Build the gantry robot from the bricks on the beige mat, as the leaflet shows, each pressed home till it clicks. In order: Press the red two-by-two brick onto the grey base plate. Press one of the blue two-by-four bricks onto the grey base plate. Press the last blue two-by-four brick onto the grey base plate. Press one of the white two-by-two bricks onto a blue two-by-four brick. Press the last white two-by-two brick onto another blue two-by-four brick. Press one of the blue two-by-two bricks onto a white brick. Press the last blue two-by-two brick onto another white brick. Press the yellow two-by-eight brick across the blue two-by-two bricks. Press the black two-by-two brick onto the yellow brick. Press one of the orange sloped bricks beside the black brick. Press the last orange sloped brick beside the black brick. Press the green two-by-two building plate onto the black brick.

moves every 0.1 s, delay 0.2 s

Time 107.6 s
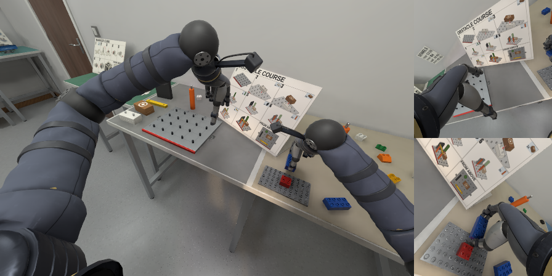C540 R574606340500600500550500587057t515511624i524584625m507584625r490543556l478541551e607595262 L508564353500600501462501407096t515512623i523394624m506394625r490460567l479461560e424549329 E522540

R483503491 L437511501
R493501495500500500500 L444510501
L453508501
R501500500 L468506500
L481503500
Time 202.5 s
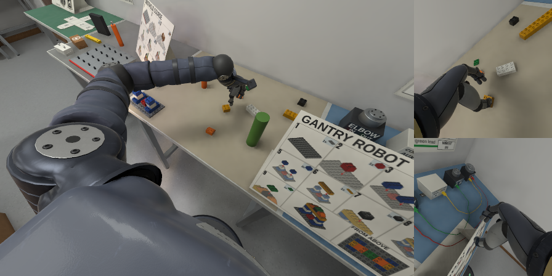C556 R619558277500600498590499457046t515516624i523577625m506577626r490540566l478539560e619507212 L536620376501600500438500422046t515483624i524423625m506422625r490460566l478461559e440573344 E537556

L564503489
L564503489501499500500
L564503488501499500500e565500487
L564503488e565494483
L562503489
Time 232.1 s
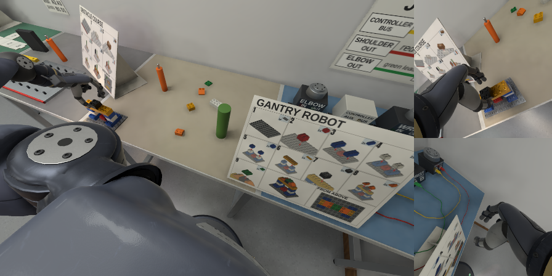C556 R619558277500600498590499457046t515516624i523577625m506577626r490540566l478539560e619507212 L392609364499600500459500409049t515485624i524421626m507422625r490459564l478460558e379536268 E537556

L553511488500528499500r500500501
L552512487499528499500
L552512487499528500500
L553512487500528500500
L553512487500528500500
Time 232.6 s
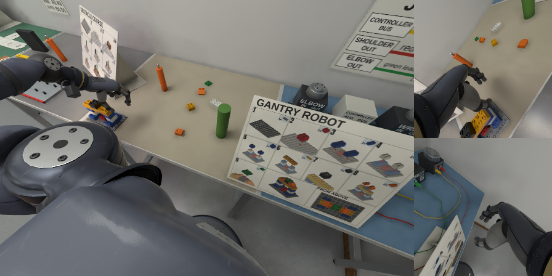C556 R619558277500600498590499457046t515516624i523577625m506577626r490540566l478539560e619507212 L418612358499600500422500437047t515484624i524422626m506422625r490459566l479460559e378541272 E537556

L552511487499528500500
L552512488499528499500
L552512488499528499500
L551511488500528500500
L547510488500525500500
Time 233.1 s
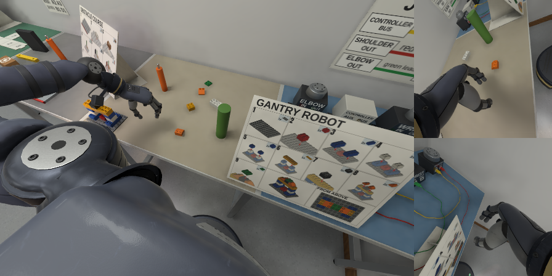C556 R619558277500600498590499457046t515516624i523577625m506577626r490540566l478539560e619507212 L446618351499600500401499485047t515484624i524422626m506422625r490459566l479460559e380545289 E537556

L540509490500521499500
L529507492500515499500t500502500i500498500m500498500
L519504495500508500500
L511502497
hold
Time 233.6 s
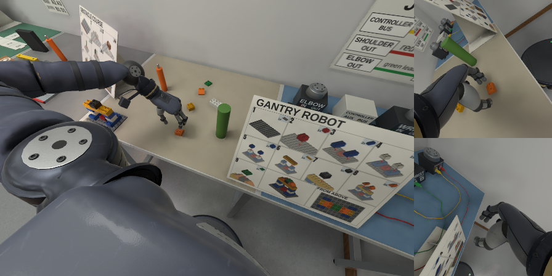C556 R619558277500600498590499457046t515516624i523577625m506577626r490540566l478539560e619507212 L469624345499600500404499526047t515484624i524422626m506422625r490459566l479460559e389549309 E537556

hold
hold
hold
hold
L501507500500500499500
L501514500t500496500i500505500m500504500
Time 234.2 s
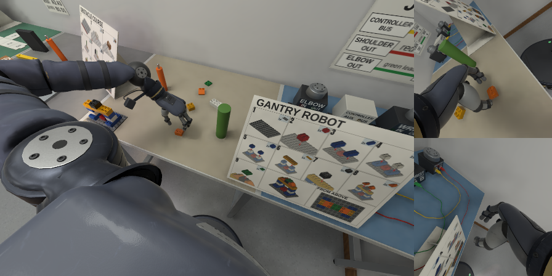C556 R619558277500600498590499457046t515516624i523577625m506577626r490540566l478539560e619507212 L472624345499600500404499528050t515486624i524420626m506420625r490459566l479460559e390550311 E537556

L501521500501500499500t500491499i499505499m500504499r500500499
L501523500501500498500t500497500i500503500m500503500r500501500
L500519500t501490499i500505499m500505499r500500499
L500512500t501480495i499511498m499510497r500500497l500500498
L500506500t500502500i500499500m500500501r500500501l500501501
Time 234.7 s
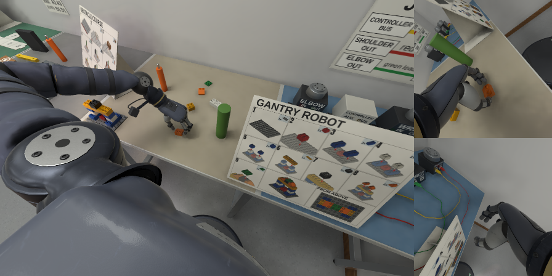C556 R619558277500600498590499457046t515516624i523577625m506577626r490540566l478539560e619507212 L472633345502600501404501528041t515480624i523425625m506424625r490460566l479460559e392550313 E537556

Li500496501m500497501r500500501
Lt499511502i501495501m500495502
Lt500498501i500503500m500504500
Li500505500
Lt500493500i500505500m500506500
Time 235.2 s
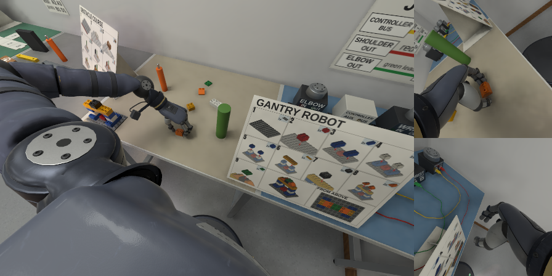C556 R619558277500600498590499457046t515516624i523577625m506577626r490540566l478539560e619507212 L472636345502600501404501528042t515482624i524425625m506425626r490460566l479461560e392551315 E537556

Lt500494500i500505500m500505500
Lt500495500i500505500m500505500
Lt500499500i500501500m500501500
Lt501485495i499506498m500507497r500500499l500499498
Lt503471489i498513496m500513494r500500497l501500497
Lt504462483i498519494m499518492l501500497
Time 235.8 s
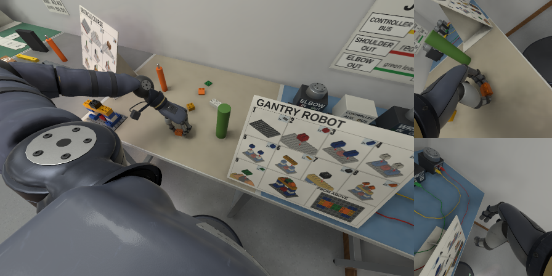C556 R619558277500600498590499457046t515516624i523577625m506577626r490540566l478539560e619507212 L472635345502600501404501528029t515476625i524431626m506432626r490460566l479461560e392551314 E537556

Lt504464484r500500497l501500497
Li498519494m499518492r500500497
Lt503465485r500500497l500500498
Lm499519492r500500497l500500498
L500498500
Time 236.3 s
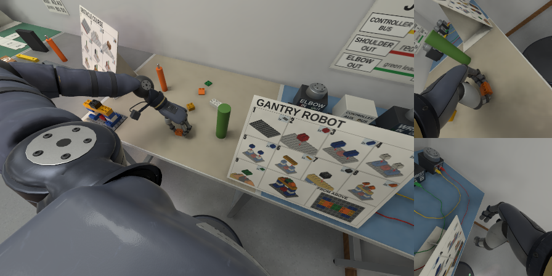C556 R619558277500600498590499457046t515516624i523577625m506577626r490540566l478539560e619507212 L472635345502600501404501528025t516472624i524432625m506432625r490460561l479461556e392551314 E537556

L499493500r500499497l500499498
L496486501500499500500
L484477504500494500500
L469472507500488500500r499499499l500499499
L455473510500481500500e476491455
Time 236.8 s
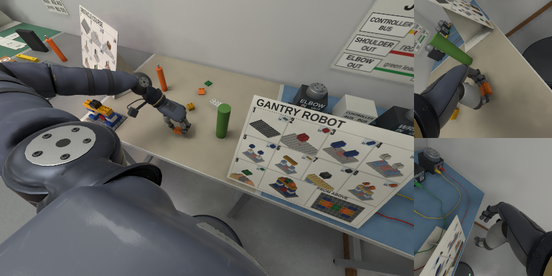C556 R619558277500600498590499457046t515516624i523577625m506577626r490540566l478539560e619507212 L471631345502600501404501527025t515472624i524432625m506432625r491459558l479460553e391550313 E537556

L446477513499476500500
L442481515499473500500r500499499l500499499
L440483515499473500500
L441484515500474500500
L441483515500474501500
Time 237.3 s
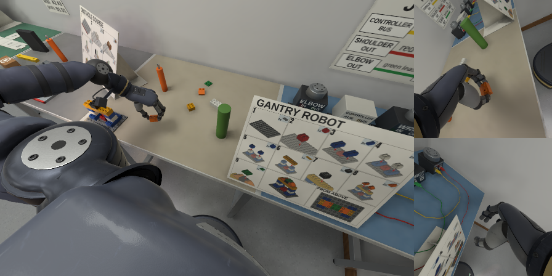C556 R619558277500600498590499457046t515516624i523577625m506577626r490540566l478539560e619507212 L442618353502600501402502482025t515472624i524432625m506432625r490458556l478458551e380545287 E537556

L441483515500473501500
L441484515499473500500
L441484514499474500500
L441484515500474501500
L441485515500474501500
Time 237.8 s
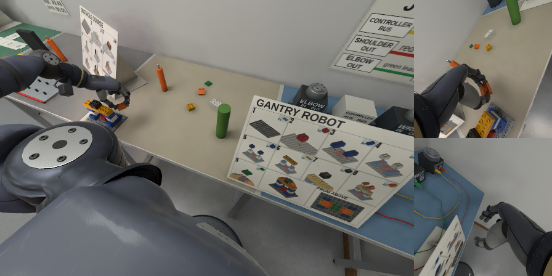C556 R619558277500600498590500457046t515516624i523577625m506577626r490540566l478539560e619507212 L413610360501600501419502442025t515472624i524432625m506432625r490458556l478458551e378541274 E537556

L443487514500474501500
L450493513500477501500
L459500510500482501500
L475507507500489500500
L490510503500495500500
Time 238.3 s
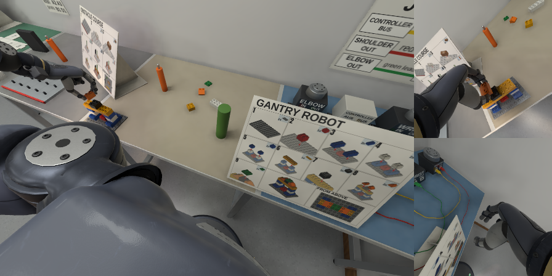C556 R619558277500600498590499457046t515516624i523577625m506577626r490540566l478539560e619507212 L384604367500600501452501412025t515472624i524432625m506432625r490458556l478458551e378538271 E537556

L498507501500499501500
hold
hold
hold
hold
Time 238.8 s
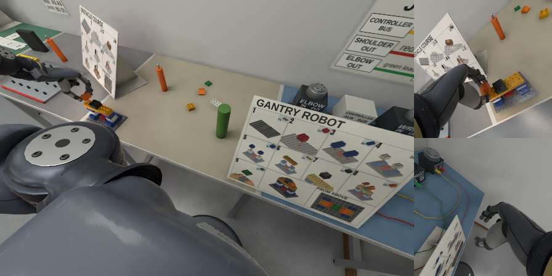C556 R619558277500600498590499457046t515516624i523577625m506577626r490540566l478539560e619507212 L379607368500600500459500409025t515472624i524432625m506432625r490458556l478458551e378539272 E537556

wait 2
L500503499501501499500
L500507499502502499500
L500510499502502499500
L501513499
L502511500
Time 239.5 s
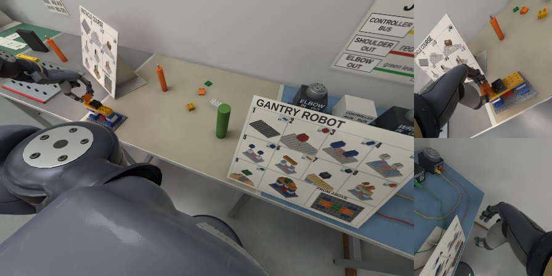C556 R619558277500600498590499457046t515516624i523577625m506577626r490540566l478539560e619507212 L379609368501600502457502410025t515472624i524432625m506432625r490458556l478458551e378540272 E537556

L502508500
L502506499
L501506499
L500505500
L500505500
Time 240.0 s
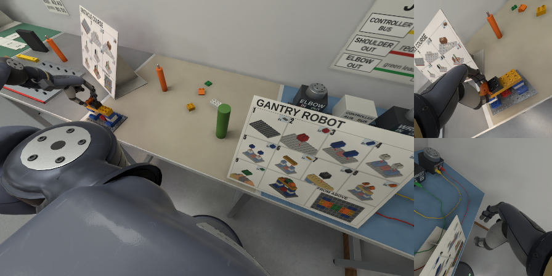C556 R619558277500600498590499457046t515516624i523577625m506577626r490540566l478539560e619507212 L380614368501600503456503410025t515472624i524432625m506432625r490458556l478458551e378543272 E537556

L500508500
L499509500
L499508500
hold
Li497520493r500499499
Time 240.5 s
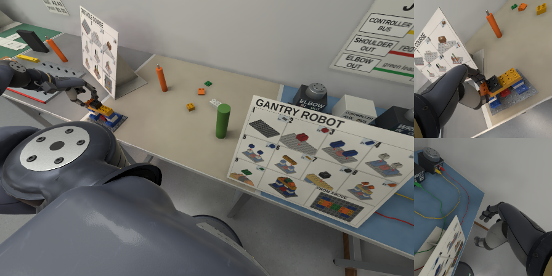C556 R619558277500600498590500457046t515516624i523577625m506577626r490540566l478539560e619507213 L379616368501600503457503410025t515472624i524432625m506432625r490458556l478458551e377544273 E537556

hold
Lt503473490i498515495m500514494r500499500
L500504500t501490498i500505499m500505499r500501500
L500502500t500501500i501499500m500499500
L500501500t500502500i501498500m500498500
L500500500t500503500i500497500m500497500
Lt500503500i500496500m500496500
Lt500511500i500491500m500491500r500502503l500502504
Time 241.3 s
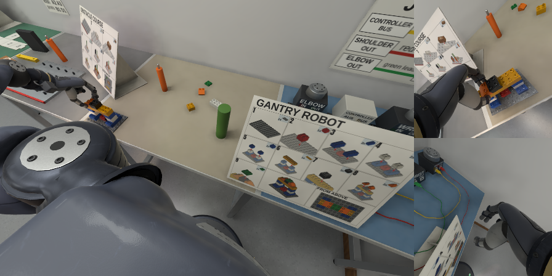C556 R619558277500600498590499457046t515516624i523577625m506577626r490540566l478539560e619507212 L380615368501600503456503410030t515475624i524430625m506430625r490458556l478458551e378543272 E537556

Lt500508500i500494500m500494500r500501506l500501503
Lr500501505l501502506
L500499500l501500503
L500493500t501500500r500500502l500500503
L503485499500501500500t501502500i500498500m500498500r500500502l500500502
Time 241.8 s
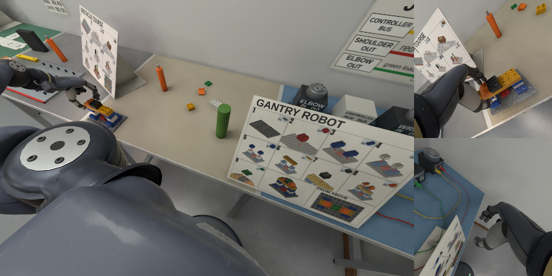C556 R619558277500600498590499457046t515516624i523577625m506577626r490540566l478539560e619507212 L380615368501600503456503410047t514484624i524422625m506423625r490460561l478460556e378543272 E537556

L512473498500504500500r500500502
L524465498500508500500t500501500r500500502
L540469502500512500500r500500502l500500501
L554481508500515500500r500500502
L560495515500516500500
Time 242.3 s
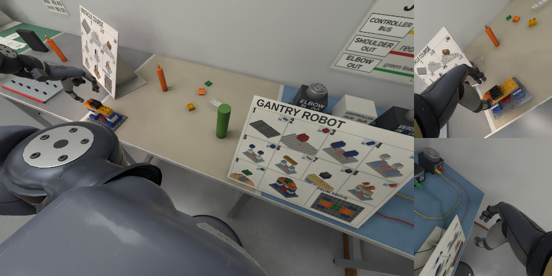C556 R619558277500600498590499457046t515516624i523577625m506577626r490540566l478539560e619507212 L387603367501600503449503414050t515486624i524421625m506421625r490460564l478460558e378540270 E537556

L560505520499516500500l501501501
L558511523500516500500
L558514524500516500500
L557515525500516500500
L557515525500516500500
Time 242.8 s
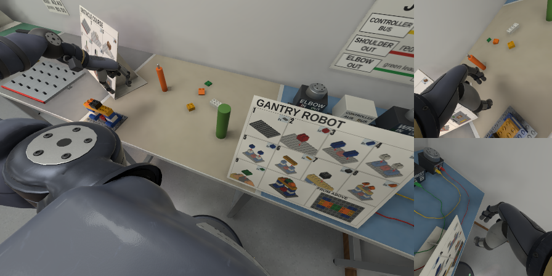C556 R619558277500600498590499457046t515516624i523577625m506577626r490540566l478539560e619507212 L418603376501600502426502432050t515486624i524421625m506421625r490460566l479461560e380540284 E537556

L557515524500516500500t500494500i500503500m500503500l500500499
L558515524500516500500t500498500i500502500m500502500
L558514524500516500500t500493500i500504500m500504500r500500499
L557514524500517501500t500501500i500501500m501500500r500500501
L557515525501516501500i500499500r500500501
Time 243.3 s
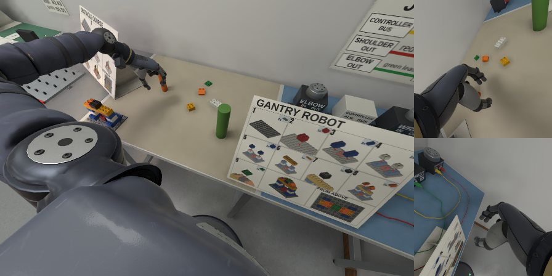C556 R619558277500600498590499457046t515516624i523577625m506577626r490540566l478539560e619507212 L449611390501600501410501457045t515483624i524423625m506423625r490460566l479461559e389547310 E537556

L557515525501516500500i500499500l500500501
L557514524500516500500m500499500
L555514523500515500500
L549512520500513500500
L540510517500511500500t500502500i500498500m500498500
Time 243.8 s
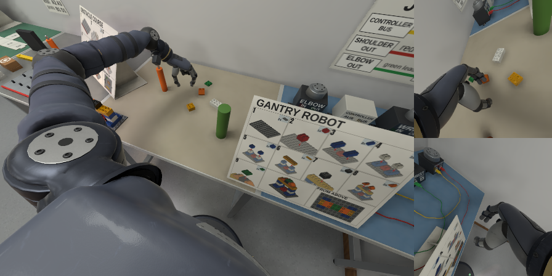C556 R619558277500600498590499457046t515516624i523577625m506577626r490540566l478539560e619507212 L479619403501600500401501486046t515483624i524423625m507423625r490460567l479461560e412558334 E537556

L527506512501507500500
L516504506501503500500t500502500
L506501502
L502500501
hold
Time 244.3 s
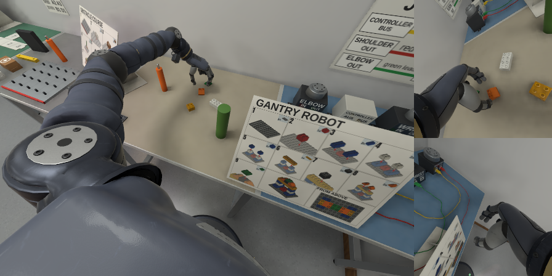C556 R619558277500600498590499457046t515516624i523577625m506577626r490540566l478539560e619507212 L495624409501600500400501500049t515485624i524421625m507421625r490460567l479461560e434564344 E537556

hold
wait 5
L499500500
hold
hold
hold
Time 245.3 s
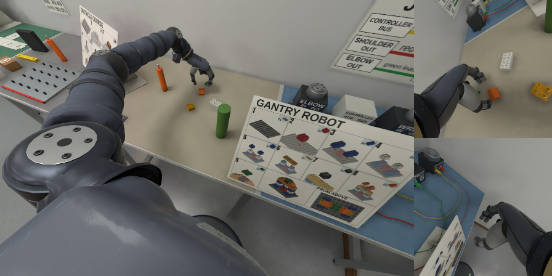C556 R619558277500600498590499457046t515516624i523577625m506577626r490540566l478539560e619507212 L495624410501600500400501500050t515485624i524421625m507421625r490460567l479461560e435564344 E537556

L500504500
L500509500500500501500e502499500
L500517500
L500521500t500496500i500504500m500504500
L500522500t501491499m500504499r500500499l500500499
L499518500t500497500i500503500m500503500
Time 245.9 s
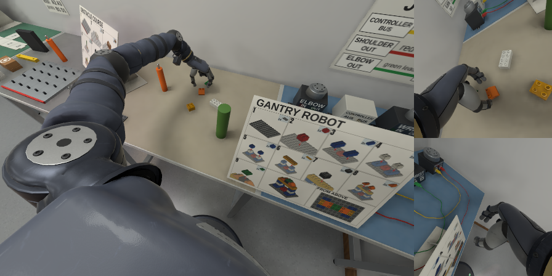C556 R619558277500600498590499457046t515516624i523577625m506577626r490540566l478539560e619507212 L494627410500600500400500500050t515485624i524421625m507421625r490460567l479461560e436565345 E537556

L500512500t500490499i499505500m500505499
L501507500t501481496i499511498m499510498r500500497l501499498
L500503500t500502500i500499500m500500501r500500501l500500501
Lt500509501r500500501l500500501
Lt499511502m500495501
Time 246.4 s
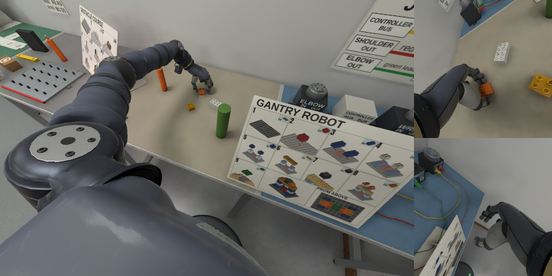C556 R619558277500600498590499457046t515516624i523577625m506577626r490540566l478539560e619507212 L495636410500600500400500500029t515473623i523429625m506428624r490460565l479461559e439569344 E537556

Lt500499501i500503500m500504500
Lt500495500
Lt500493500i500504500
Lt500494500i500504500m500505500
Li500504500m500505500
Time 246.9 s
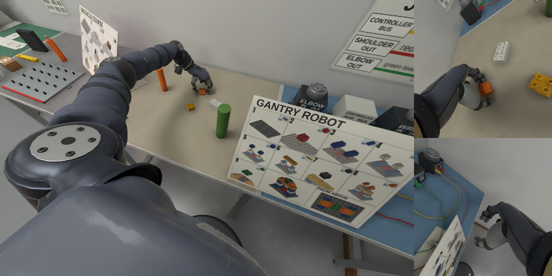C556 R619558277500600498590499457046t515516624i523577625m506577626r490540566l478539560e619507212 L494636410500600500400500500035t515478625i524428625m506429626r490460566l479461560e439569344 E537556

Lt500501500i500504500m500501500
Lt500492498i500502499m500504498
Lt502477493i499508498m499510496r500500497l500499498
Lt504464486i498514496m499516493l501500497
Lt504463484i498517495m499518492r500500497l501499497
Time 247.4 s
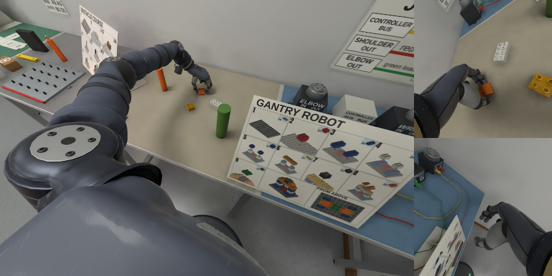C556 R619558277500600498590499457046t515516624i523577625m506577626r490540566l478539560e619507212 L494636410500600500400500500029t515476625i524432625m506432626r490460566l479461560e439569344 E537556

Li498518494m499519492r500500497l501499498
Li498519494r500500497l501500498
Lr500500497l500500498
Lm500519492r500500497l500500498
hold
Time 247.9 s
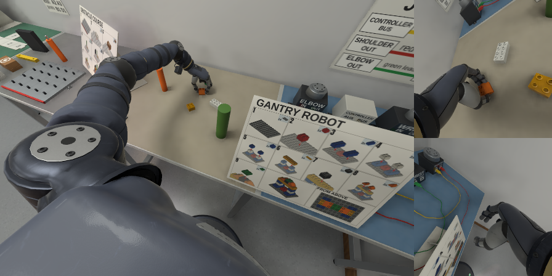C556 R619558277500600498590499457046t515516624i523577625m506577626r490540566l478539560e619507212 L494636410500600500400500500025t515472624i523431625m505432625r490460561l479460556e439569344 E537556

L500499500t503465485r500499497l500499498
L499493499
L496486498
L484478493500496500500r499499499l500499498
L471474486500491500500
L456476479500486500500
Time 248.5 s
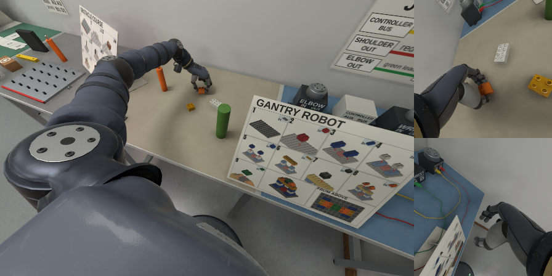C556 R619558277500600498590499457046t515516624i523577625m506577626r490540566l478539560e619507212 L494633410500600500400500500025t515472624i523431625m506432625r491459557l479459552e437567344 E537556

L448482475500483500500r500498499
L445486473500482500500
L446488473500482500500
L445489473500482500500
L445489473499481500500
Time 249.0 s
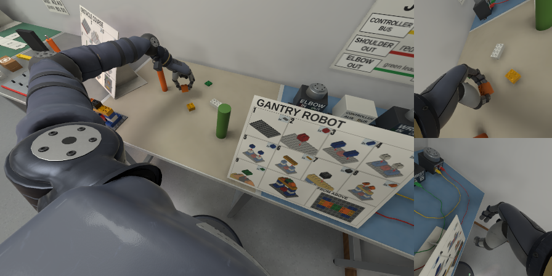C556 R619558277500600498590499457046t515516624i523577625m506577626r490540566l478539560e619507212 L471622399499600501403499475025t515472624i523431625m506432625r490457556l478458551e408558330 E537556

L445489473499481499500e465478453
L445490473500481499500e471480452
L444490473500482500500e476479451
L444490473499482501500
L445489473499481500500
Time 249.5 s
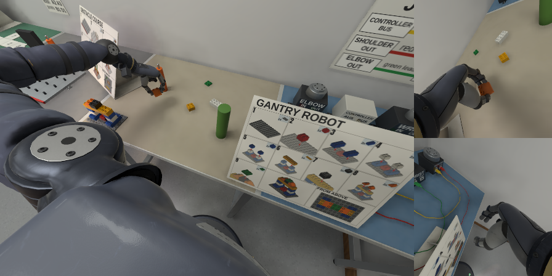C556 R619558277500600498590500457046t515516624i523577625m506577626r490540566l478539560e619507212 L442617385500600501418501443025t515472624i523431625m506432625r490457556l478458551e387545305 E537556

L445489473500481500500
L445489473500482500500
L447490474500483500500
L454491478500485500500
L462493482499487500500
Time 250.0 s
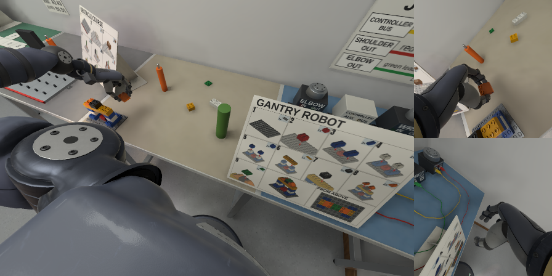C556 R619558277500600498590499457046t515516624i523577625m506577626r490540566l478539560e619507212 L412611370500600500442500418025t515472624i523431625m506432625r490457556l478458551e380534280 E537556

L474495488499492500500
L484497493
L493499497
hold
hold
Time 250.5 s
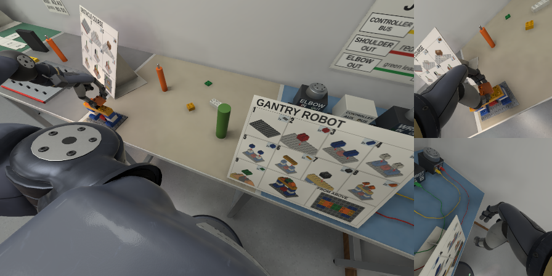C556 R619558277500600498590499457046t515516624i523577625m506577626r490540566l478539560e619507212 L395607362500600500458500409025t515472624i523431625m506432625r490457556l478458551e379531267 E537556

L500499500
hold
L500500500500499500500
L500500500
hold
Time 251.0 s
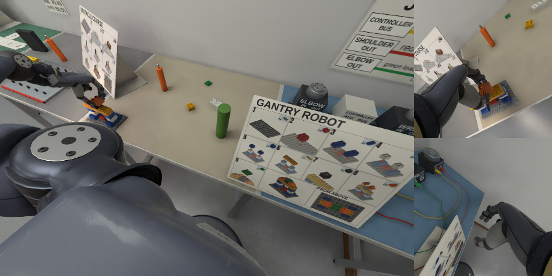C556 R619558277500600498590499457046t515516624i523577625m506577626r490540566l478539560e619507212 L394607361500600500458500409025t515472624i523431625m506432625r490457556l478458551e379532267 E537556

hold
L500502500500502500500
L499505500501504499500
L499510500501504499500t502465485m500519492
L499513500500502499500
L499512500500501499500
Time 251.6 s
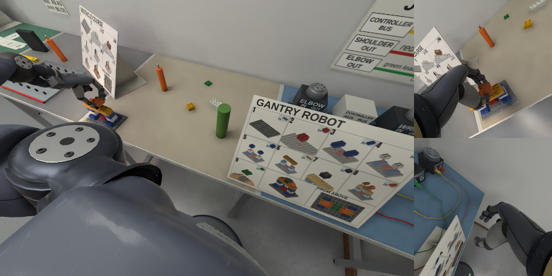C556 R619558277500600498590500457046t515516624i523577625m506577626r490540566l478539560e619507212 L394609361501600501456501410025t515472624i523431625m506432625r490457556l478458551e379533267 E537556

L498509501
L499506500
L500505500
L500505500
L499506500
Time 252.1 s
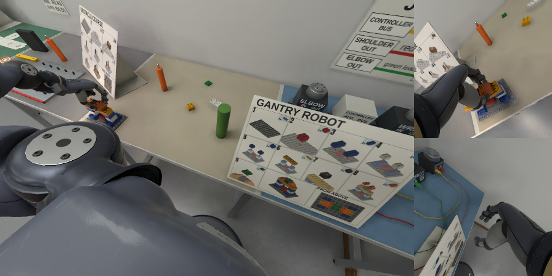C556 R619558277500600498590499457046t515516624i523577625m506577626r490540566l478539560e619507212 L393614361502600501454501411025t514472624i524432625m507432625r490457556l478458551e378537268 E537556

L500508500
L500510500
hold
hold
L499505500t503473491i498514496m499515495
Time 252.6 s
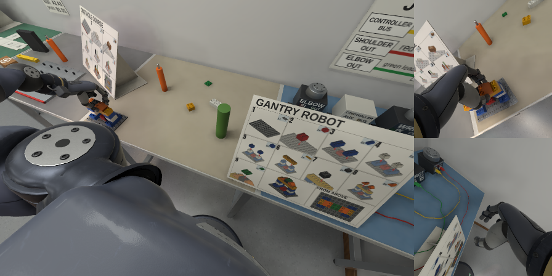C556 R619558277500600498590500457046t515516624i523577625m506577626r490540566l478539560e619507213 L393615362502600501455502411025t514472624i524432625m507432625r490457556l478458551e378538269 E537556

L500502500t501491498i499505499m500505499
L500501500t500501500i500499500m500499500
L499500500t500502500i500498500m500498500
Lt500502500i500496500m500497500
Lt500503500i500496500m500496500
Lt500510500i500491500m500491500r500502504l500502504
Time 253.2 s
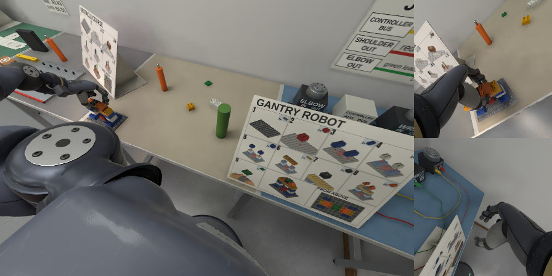C556 R619558277500600498590499457046t515516624i523577625m506577626r490540566l478539560e619507212 L393615362502600501455501411030t514475624i524430625m506430626r490457556l478458551e378538268 E537556

Lt500509500i500494500m500494500r500501503l500501503
Lt500506500i500497500r500502507l501502506
Lr500501504l500501503
L501497500t501500500r500500504
L501491500r500500502l500500502
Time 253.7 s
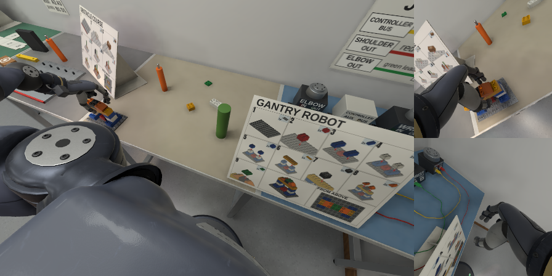C556 R619558277500600498590499457046t515516624i523577625m506577626r490540566l478539560e619507212 L393615362502600501455501411047t514484624i523422625m506423626r490459561l479460555e378538268 E537556

L500483500r500500502
L500476500r500500502
L500477499r500500502l501500502
L500483499r500501501
L500491500r500501501
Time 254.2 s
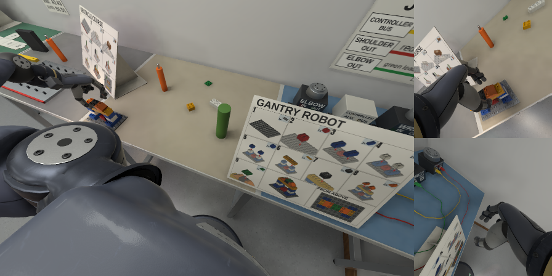C556 R619558277500600498590499457046t515516624i523577625m506577626r490540566l478539560e619507212 L393607362502600501455502411047t515484624i523422625m506423626r490459565l478461558e378536266 E537556

hold
hold
L500500500
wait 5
L501499500
Lt500503501i499495501m499506497
Lt500512502i497486502m499519486
